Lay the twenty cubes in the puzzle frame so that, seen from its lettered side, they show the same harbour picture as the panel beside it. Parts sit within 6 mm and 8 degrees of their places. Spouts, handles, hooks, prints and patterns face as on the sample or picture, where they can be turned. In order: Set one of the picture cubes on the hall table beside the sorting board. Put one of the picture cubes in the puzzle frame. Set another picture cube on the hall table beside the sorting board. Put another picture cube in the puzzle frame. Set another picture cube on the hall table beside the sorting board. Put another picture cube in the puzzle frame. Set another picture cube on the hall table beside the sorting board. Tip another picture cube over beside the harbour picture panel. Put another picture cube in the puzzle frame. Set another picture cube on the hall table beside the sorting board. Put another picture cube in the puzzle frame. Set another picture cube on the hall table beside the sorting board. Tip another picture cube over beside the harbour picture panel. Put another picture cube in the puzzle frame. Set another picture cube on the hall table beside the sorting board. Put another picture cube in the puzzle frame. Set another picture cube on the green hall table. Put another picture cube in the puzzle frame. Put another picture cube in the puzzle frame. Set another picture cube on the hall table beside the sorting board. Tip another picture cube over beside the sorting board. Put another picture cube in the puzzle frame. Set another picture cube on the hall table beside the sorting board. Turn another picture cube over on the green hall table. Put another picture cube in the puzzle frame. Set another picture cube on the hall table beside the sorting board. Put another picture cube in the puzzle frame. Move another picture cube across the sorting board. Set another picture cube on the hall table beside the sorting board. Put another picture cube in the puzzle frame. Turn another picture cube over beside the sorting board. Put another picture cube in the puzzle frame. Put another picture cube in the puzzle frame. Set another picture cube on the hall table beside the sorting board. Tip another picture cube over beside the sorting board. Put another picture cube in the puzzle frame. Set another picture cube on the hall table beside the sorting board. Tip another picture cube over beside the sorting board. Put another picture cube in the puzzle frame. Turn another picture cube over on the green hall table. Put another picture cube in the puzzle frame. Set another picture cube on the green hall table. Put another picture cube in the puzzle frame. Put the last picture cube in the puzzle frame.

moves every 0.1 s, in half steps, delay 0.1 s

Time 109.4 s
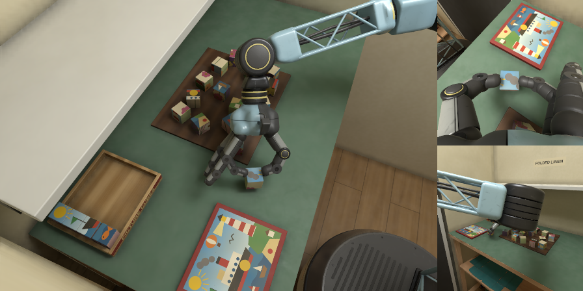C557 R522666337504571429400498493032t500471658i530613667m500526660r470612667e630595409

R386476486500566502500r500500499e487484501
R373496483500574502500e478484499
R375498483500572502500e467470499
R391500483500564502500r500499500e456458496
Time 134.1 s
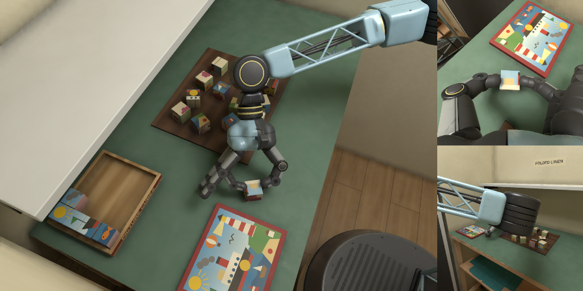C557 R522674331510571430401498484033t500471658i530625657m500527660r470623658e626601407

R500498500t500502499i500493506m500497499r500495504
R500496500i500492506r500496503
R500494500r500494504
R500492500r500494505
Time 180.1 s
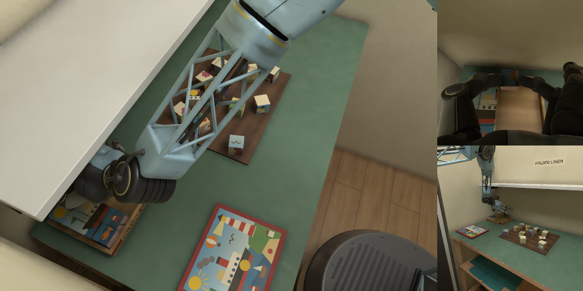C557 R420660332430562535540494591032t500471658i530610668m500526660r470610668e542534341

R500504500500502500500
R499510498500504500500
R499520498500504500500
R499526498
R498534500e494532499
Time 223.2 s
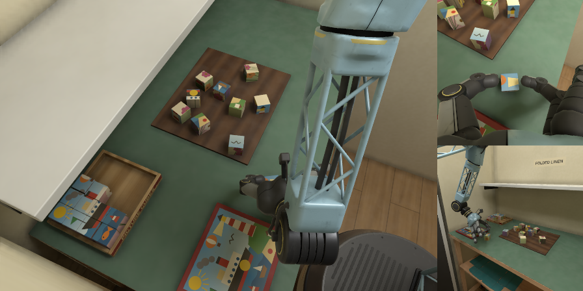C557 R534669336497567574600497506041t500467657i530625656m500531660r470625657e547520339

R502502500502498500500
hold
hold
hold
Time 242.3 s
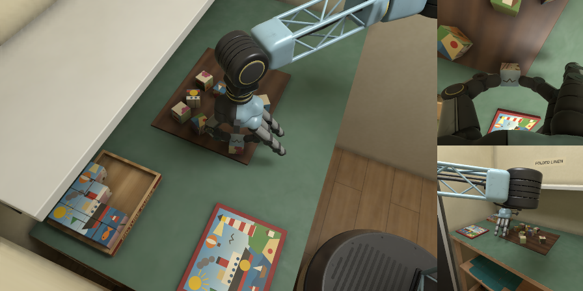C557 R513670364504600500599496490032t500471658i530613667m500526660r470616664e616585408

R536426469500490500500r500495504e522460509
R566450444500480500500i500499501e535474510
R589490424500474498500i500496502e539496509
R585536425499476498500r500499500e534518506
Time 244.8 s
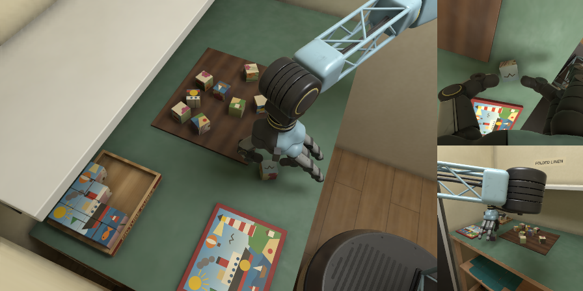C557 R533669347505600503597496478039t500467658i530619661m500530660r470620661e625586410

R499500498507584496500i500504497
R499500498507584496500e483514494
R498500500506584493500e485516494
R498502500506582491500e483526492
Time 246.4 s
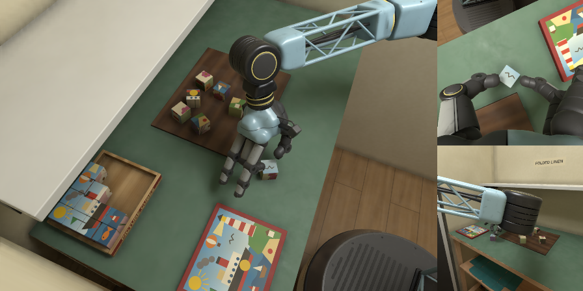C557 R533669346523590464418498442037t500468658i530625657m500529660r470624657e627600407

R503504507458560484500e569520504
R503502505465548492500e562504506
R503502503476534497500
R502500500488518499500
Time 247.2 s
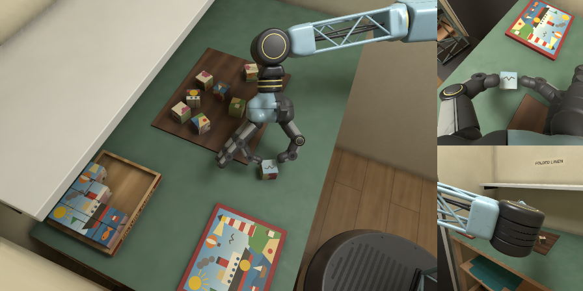C557 R533669347506571429401498489037t500468658i530625657m500529660r470624657e643605408

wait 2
R501510496500498500500
R501520494
R501526496500498500500
R502522500t500502500m500498500
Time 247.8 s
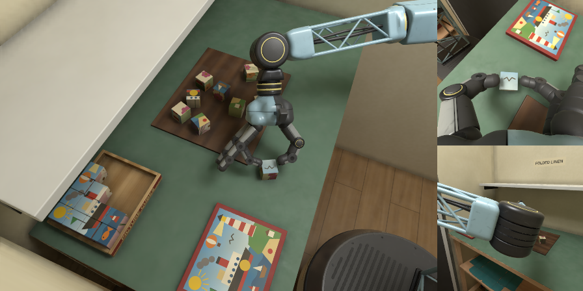C557 R533672346507570429401498488037t500468658i530625657m500529660r470624657e642605408

R502514500t500505500m500495500
R500508500e495488503
Rt500501499i500499501m500499499e492476506
Ri500494505m500498499r500495504e494474507
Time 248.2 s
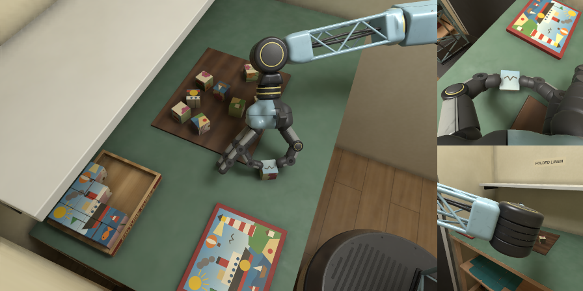C557 R533674346507571429401498488032t500471658i530625657m500527660r470624657e642606408

Ri500493506r500493506
R500500500i500493506r500492506
R500498500t500502500i500492506r500493506
R500496500r500493505
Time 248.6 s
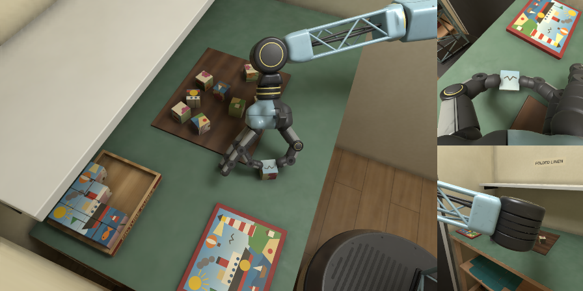C557 R533674346507571430401498488033t500470657i530618663m500526660r470617663e641602409

R500494500m500498499
R500492500i500496502
R500480500i500497502m500497499r500498501
R498464500
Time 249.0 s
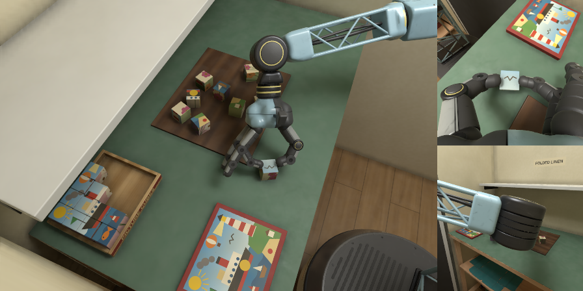C557 R533673346507571430401498488032t500471658i530611667m500526660r470611667e641602409

R484438498500508500500e504470507
R464424498500522500500t500502499e506468508
R429442496500546500500e507476506
R397474494498566500500e501490502
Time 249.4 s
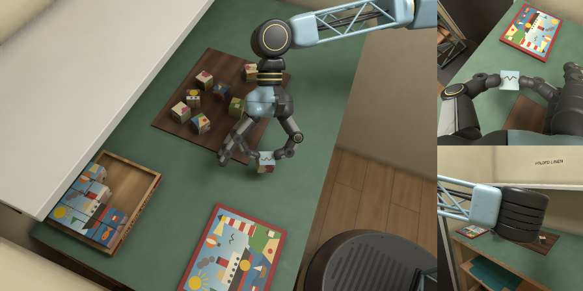C557 R528661346500571430400498498032t500471658i530610668m500526660r470610668e642596410

R377496492498578501500e494494501
R373500489500578502500e487488501
R389498491500570502500e479474503
R404500490500562502500e469460503
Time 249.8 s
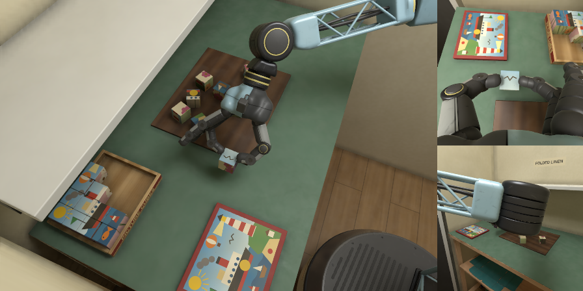C557 R503659344467571438412499547032t500471658i530610668m500526660r470610668e639593411

R415500493501556504500
R428500492501548504500
R438500492500538502500e449438498
R444500493500534502500e454462495
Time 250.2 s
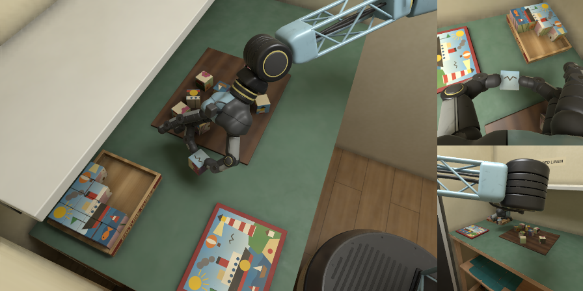C557 R487660343447571454433498575032t500471658i530610668m500526660r470610668e631583411

R446500494500534502500e459494492
R446500492501534502500e463530489
R442500493502536500500e466552488
R438502494502538500500e459566482
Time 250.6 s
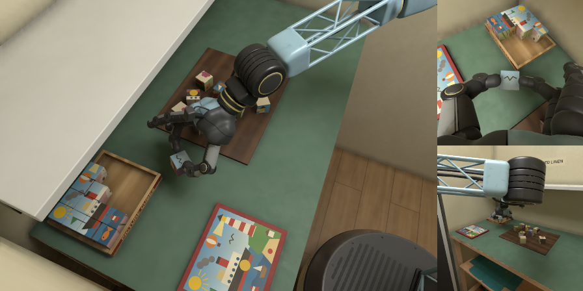C557 R476659342438571467452498588032t500471658i530610668m500526660r470610668e623580410

R434502493500540502500e454564479
R432500492501542502500e445566473
R420502492502550500500e423578460
R406500490502558500500
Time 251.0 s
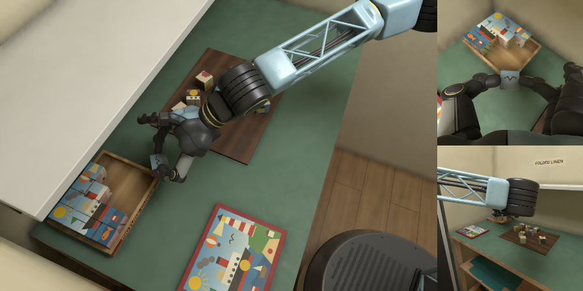C557 R462659341431571485477499597032t500471658i530610668m500526660r470610668e613592406

R398502489502562500500
R400500489501560502500e378556422
R404500488501558502500e381556413
R418502489502550500500e394542416
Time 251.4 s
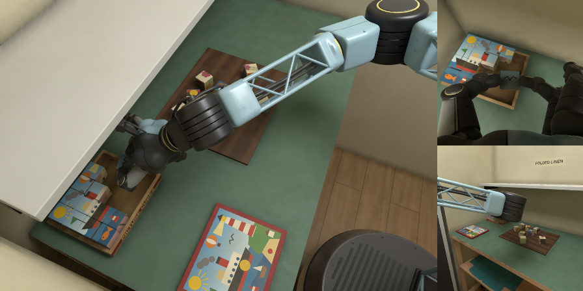C557 R442659340431571513517499599032t500471658i530610668m500526660r470610668e592604394

R436502491502540500500
R464500498504526501500
R486500499
hold
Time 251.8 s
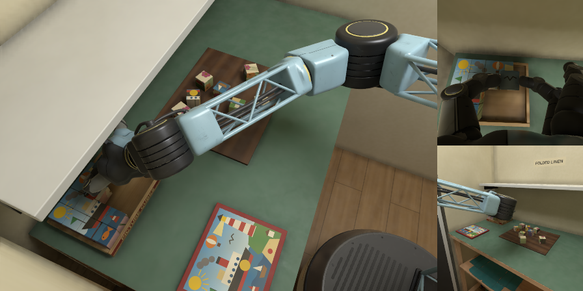C557 R432660339436571529540498592032t500471658i530610668m500526660r470610668e575609380

hold
hold
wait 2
R501502494
R502502490
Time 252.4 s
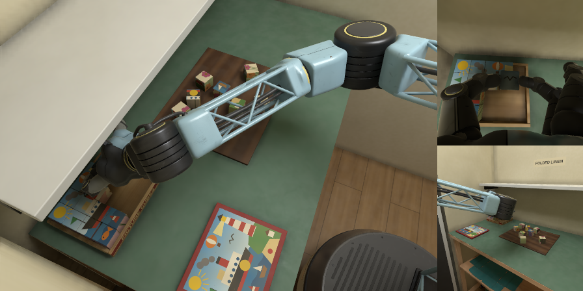C557 R431659338436571530540498592032t500471658i530610668m500526660r470610668e574609379

R500504490
R501506496
R500516500
R500524502
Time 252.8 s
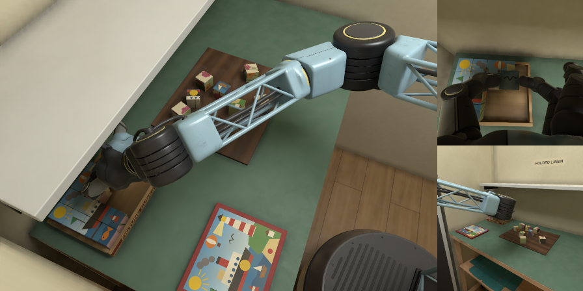C557 R432660337436571530540497592032t500471658i530610668m500526660r470610668e573610379

R498534500e497502497
R497540497e497500497
R497536497e493496496
R496530499e493494496
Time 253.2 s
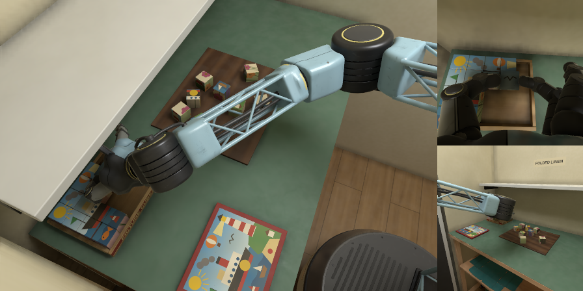C557 R431667337436571530540497592032t500471658i530610668m500526660r470610668e573611378

R494518499e494492499
R493508496
R495502497
hold
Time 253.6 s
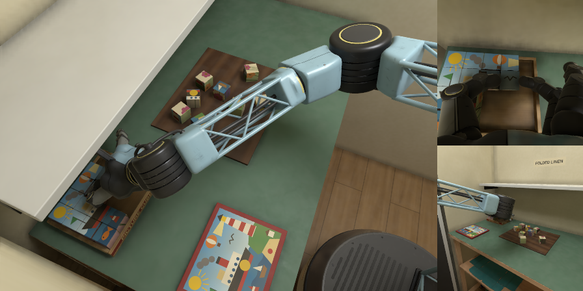C557 R430671337436571530540497592032t500471657i530610668m500526660r470610668e572610377

hold
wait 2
Rt500501500m500499500
Rt500499500m500499500
Rm500501500
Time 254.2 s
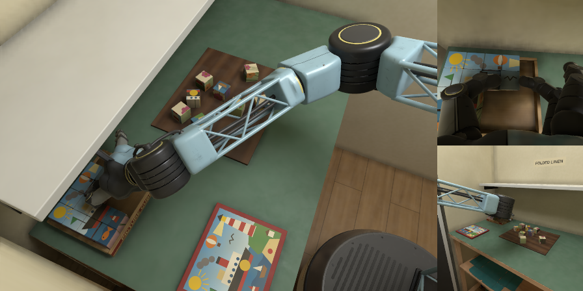C557 R430671336436571530540498592032t500471657i530610668m500526660r470610668e571610377

R500498500
R500484500t500498500m500502500
R503468505t500498500i500501499m500503500r500501499
R521456532500504500500t500497500i500507495m500503500r500507495
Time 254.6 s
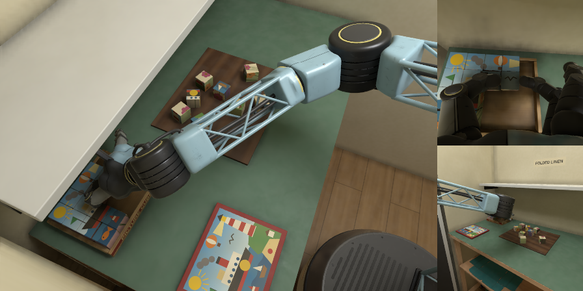C557 R430669336436571530540498592034t500470657i530610668m500528660r470610668e571609377

R543460563499506498500i500511492r500510493
R563474593499510498500i500511492r500510493e567490555
R570488607499510498500t500499501i500508494r500508494e581498558
R575500612499510498500i500505496r500505496e586504555
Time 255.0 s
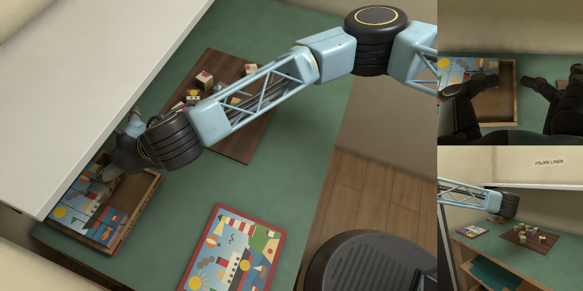C557 R439663350438571533545498589039t500468657i530621660m500530660r470620661e579605385

R574500614499510496500r500503497e586498553
R577500612497512495500r500502498e586498547
R575500612497512495500
R574500614499512498500
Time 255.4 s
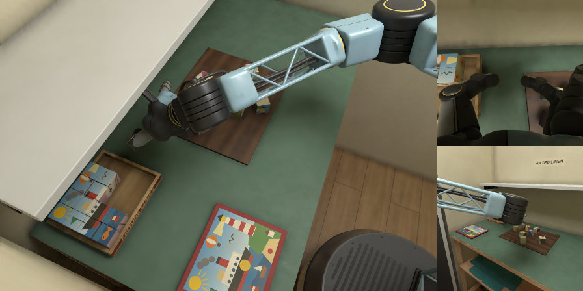C557 R454662372442573536551498586039t500467658i530625657m500530660r470624657e596605396

R575500612499510498500e586492536
R577500612499510498500e587492532
R577500612499512496500e582492527
R575500612499512496500e579492522
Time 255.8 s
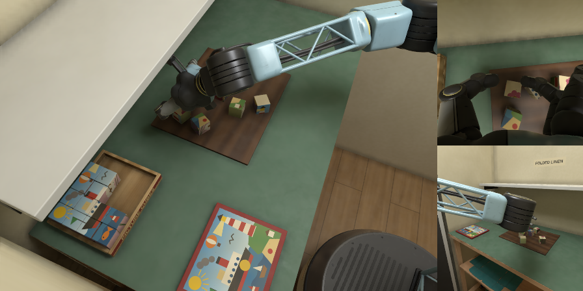C557 R467663392445574539556498583039t500467658i530625657m500530660r470624657e614604403

R573500609497512497500e577492520
R571502609499510498500e574490517
R568508598499510498500e563492513
R547520571e544506504
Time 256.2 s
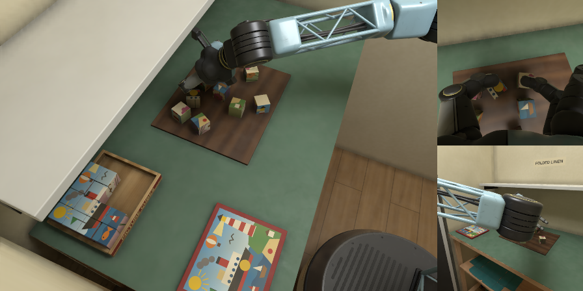C557 R483663417450576542563498578039t500467658i530625657m500530660r470624657e630602407

R526530539500504498500
R509524514
R503510503
hold
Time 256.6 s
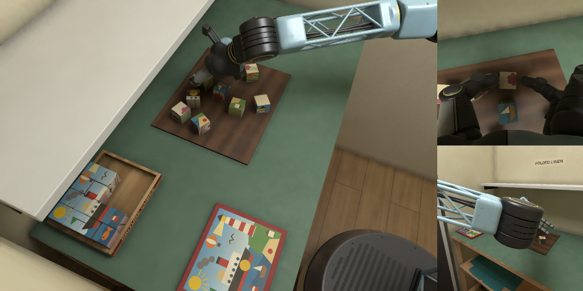C557 R488667425452576543565498576039t500467658i530625657m500530660r470625657e636604408

hold
R498500500
hold
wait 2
R498508500
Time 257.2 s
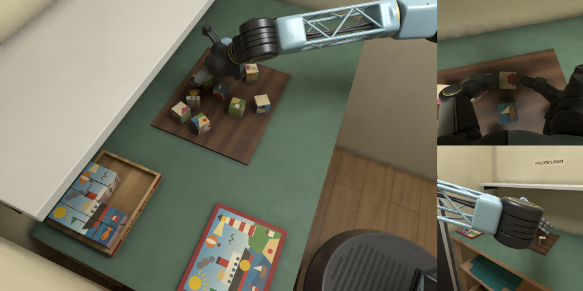C557 R488668425452576543565497576039t500467658i530625657m500530660r470625657e636604408

R494518499498500500500
R494524499e494502499
R496520499t500503500m500498500e496494501
R500512498t500506500m500495500e501492502
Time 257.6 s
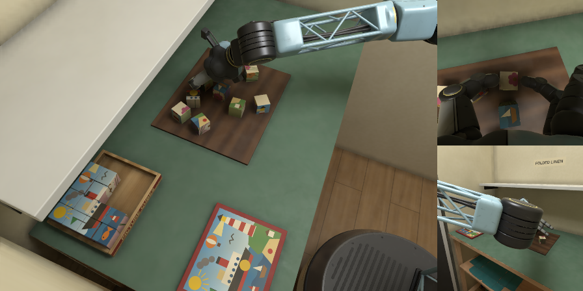C557 R488671425452577543565498576039t500467658i530625657m500530660r470625657e635604408

R500508498e498494501
Rm500495500
Rt500500499i500499500m500498499r500499501
Ri500496503r500494505
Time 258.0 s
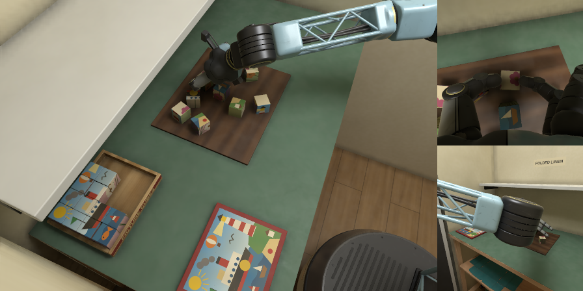C557 R488672424452577543565498576032t500472658i530625657m500527660r470625657e635603408

R500498500t500501499i500495504m500496499r500493506
R500496500i500493506m500497499r500492506
R500494500i500493505r500492506
R500494500t500502499i500492506m500497499r500493505
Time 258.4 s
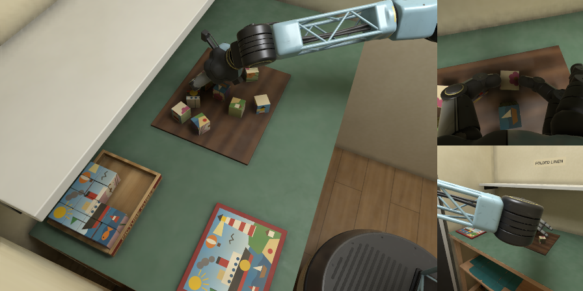C557 R488672424452577543565498576032t500471658i530618662m500526660r470617663e635603408

R500492500i500494504
R500478500i500496503r500497502
R504460499
R519434496500502500500
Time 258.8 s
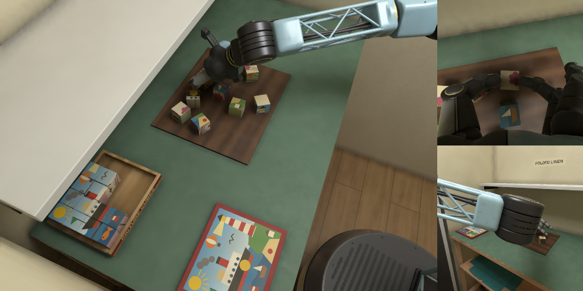C557 R488669425452577543565498576032t500471658i530612667m500526660r470612667e635602408

R543426493500506500500e540468511
R582448490500512500500
R619488484500518500500
R639514483500520500500
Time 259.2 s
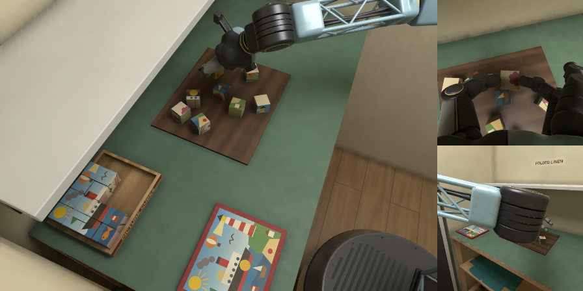C557 R499658423455577546569498572032t500471658i530611668m500526660r470611667e642596410

R640520481500522500500e611526491
R629532483499520498500e600534484
R610546485499518498500e585544479
R569556493e555554476
